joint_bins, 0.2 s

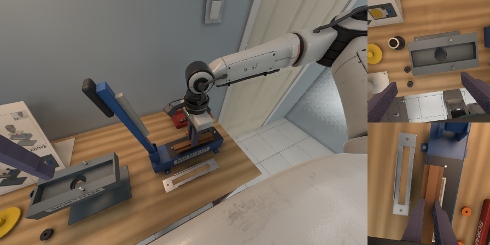R joints 112 45 -115 120 -80 74 -18, 381 -177 118, -1 1 -100, 100 -1 -1, 17. L joints 116 61 -88 122 115 -104 65, 340 250 271, 0 0 -100, 0 -100 0, 128. Torso joints 330. Base. Head -24 47. Camera 143 -32 519, 62 -28 -73, -41 -91 0

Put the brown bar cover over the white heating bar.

122 131 126 116 125 127 113 22 128 128 128 128 128 128 128 255 128 128 128 128 128 128
